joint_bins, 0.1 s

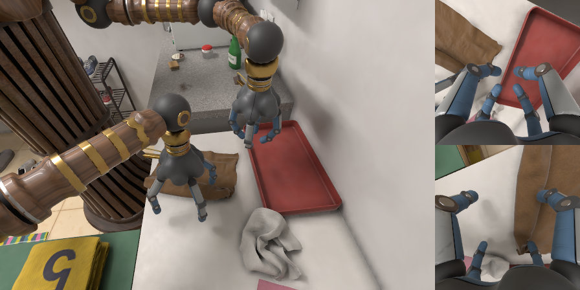R joints 45 85 -96 114 80 -94 15, 616 -200 876, 0 -14 -99, 59 80 -11, 164, tips 0 -92 179, 92 0 179, 0 92 179, -92 0 179. L joints 19 88 -85 79 87 -95 -31, 766 11 963, 0 0 -100, 0 100 0, 44, tips 0 32 179, 32 0 179, 0 -32 179, -32 0 179. Torso joints 251. Base. Camera 834 -444 1419, -26 62 -74, 94 33 -5

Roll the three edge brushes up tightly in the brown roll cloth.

128 128 128 128 128 128 128 215 128 128 128 128 128 128 128 128 128 128 128 128 128 128 128 128 128 128 128 58 128 128 128 128 128 128 128 128 128 128 128 128 128 128 128 128
